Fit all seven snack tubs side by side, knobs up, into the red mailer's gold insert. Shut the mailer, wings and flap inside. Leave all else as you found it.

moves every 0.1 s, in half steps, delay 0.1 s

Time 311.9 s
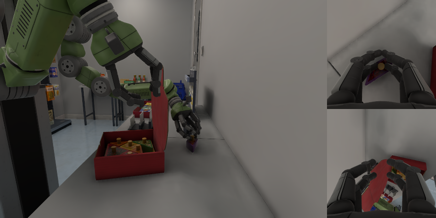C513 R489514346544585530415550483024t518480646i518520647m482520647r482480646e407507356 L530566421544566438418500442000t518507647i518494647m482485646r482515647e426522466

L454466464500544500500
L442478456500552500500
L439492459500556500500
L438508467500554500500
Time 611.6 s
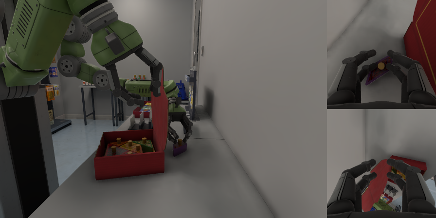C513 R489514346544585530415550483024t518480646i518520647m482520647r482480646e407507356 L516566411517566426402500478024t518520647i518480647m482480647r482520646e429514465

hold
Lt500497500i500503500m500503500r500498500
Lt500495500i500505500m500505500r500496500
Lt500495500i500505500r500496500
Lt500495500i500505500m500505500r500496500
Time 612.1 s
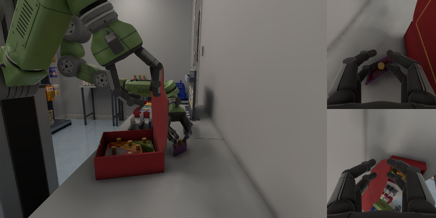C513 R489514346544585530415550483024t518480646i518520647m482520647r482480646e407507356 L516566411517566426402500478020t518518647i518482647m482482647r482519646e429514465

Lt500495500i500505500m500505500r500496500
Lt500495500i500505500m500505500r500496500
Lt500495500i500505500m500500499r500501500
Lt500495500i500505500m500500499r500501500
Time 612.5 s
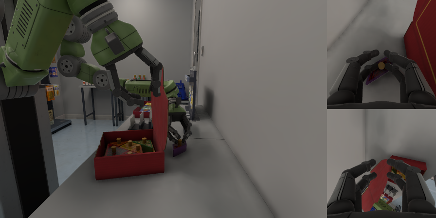C513 R489514346544585530415550483024t518480646i518520647m482520647r482480646e407507356 L516566411517566426402500478008t518511647i518488647m482486647r482516647e429514465

Lt500495500i500505500
Lt500496500i500506500
Lt500498499i500504498m500505499r500494498
Lt500496497i500507496m500509497r500490497
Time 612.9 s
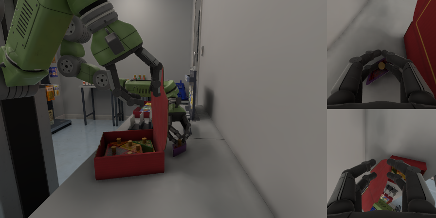C513 R489514346544585530415550483024t518480646i518520647m482520647r482480646e407507356 L516566411517566426402500478000t518506647i518492647m482485647r482517647e429514465

L500496500t500498498i500504497m500505498r500494498
L506482501i500503498
L518468498
L548468496500498500500
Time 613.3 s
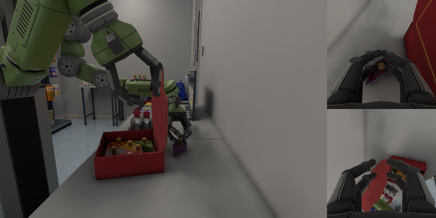C513 R489514346544585530415550483024t518480646i518520647m482520647r482480646e407507356 L516565411517566426402500478000t518506646i518493646m482486646r482515646e429514465

L576478493500494500500
L592494492500494500500
L588510491500494500500
L562522496
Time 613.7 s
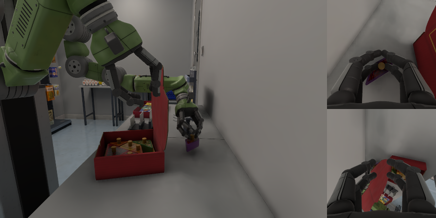C513 R489514346544585530415550483024t518480646i518520647m482520647r482480646e407507356 L530561410518565427403500475000t518506646i518493646m482486646r482515646e443509463

L530528498
L508518500
hold
hold
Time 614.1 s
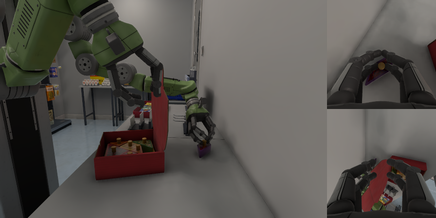C513 R490514346544585530415550483024t518480646i518520647m482520647r482480646e407507356 L539566409519565427403499474000t518506646i518493646m482486646r482515646e452506462

hold
hold
hold
hold
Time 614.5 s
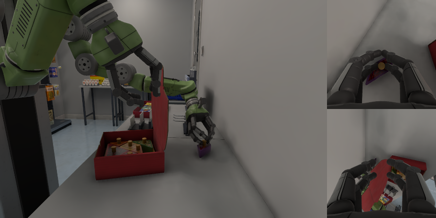C513 R489514346544585530415550483024t518480646i518520647m482520647r482480646e407507356 L539566409520566427403500474000t518506646i518493646m482486646r482515646e452506462

L496498503
hold
hold
hold
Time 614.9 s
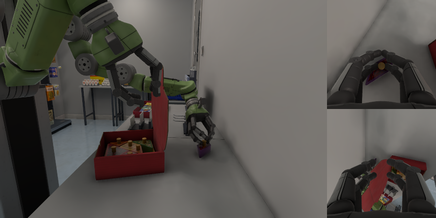C513 R489514346544585530415550483024t518480646i518520647m482520647r482480646e407507356 L539566409520566427404500474000t518506646i518493646m482486646r482515646e452507462

hold
hold
Lt500502500i500499499m500502499r500498499
Lt500509500i500492500m500497500r500502500
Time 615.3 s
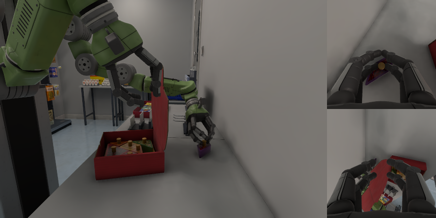C513 R489514346544585530415550483024t518480646i518520647m482520647r482480646e407507356 L539566409520566427404500474000t518506646i518493646m482486646r482515646e452507462

Lt500513500i500488500m500494500r500505500
L498498500i500488501r500505500
hold
Lt500502501
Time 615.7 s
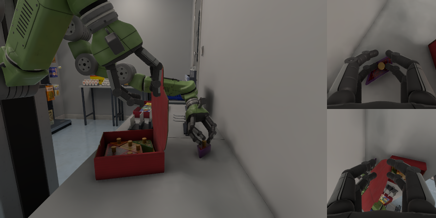C513 R489514346544585530415550483024t518480646i518520647m482520647r482480646e407507356 L539566409520566427404500474018t518518646i518484646m482482646r482518646e452507462

hold
L498496500
L498484500
L498468500
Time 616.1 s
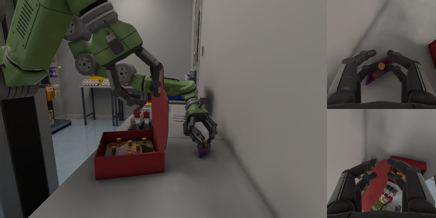C513 R489514346544585530415550483024t518480646i518520647m482520647r482480646e407507356 L539566409520566427404500474024t518520647i518480646m482480646r482520646e452506462

L500454498500504498500
L502450498498506498500
L507468495500506500500
L507494493
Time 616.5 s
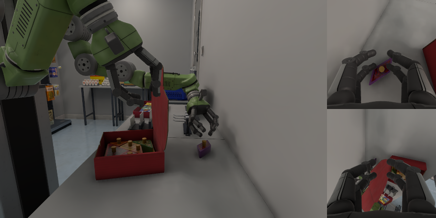C513 R489514346544585530415550483024t518480646i518520647m482520647r482480646e407507356 L540558409519565426403501476024t518520647i518480646m482480646r482520646e452504462

L498512498
L487516509
L488510511
hold
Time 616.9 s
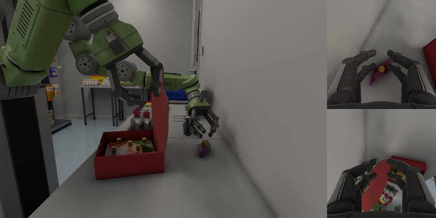C513 R490514346544585530415550483024t518480646i518520647m482520647r482480646e407507356 L540560409517566427403500477024t518520647i518480646m482480646r482520646e453504462

hold
hold
L498512500
L498526500
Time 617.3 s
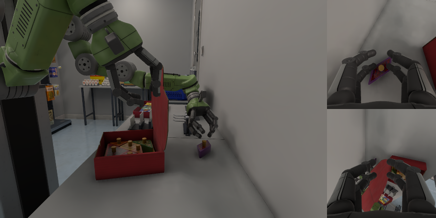C513 R489514346544585530415550483024t518480646i518520647m482520647r482480646e407507356 L539560409517565426403500477024t518520647i518480646m482480646r482520646e453504463

L498532500
L498528500
L496516501
hold
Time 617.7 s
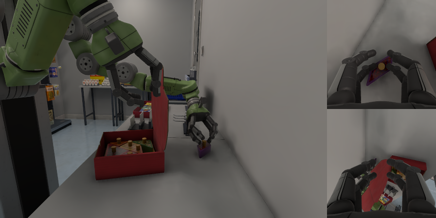C513 R489514346544585530415550483024t518480646i518520647m482520647r482480646e407507356 L539566409517565426403500477024t518520647i518480646m482480646r482520646e454505462

hold
hold
Lt500494499i500504500m500504500r500495500
hold
Lt500494500i500504500m500504500
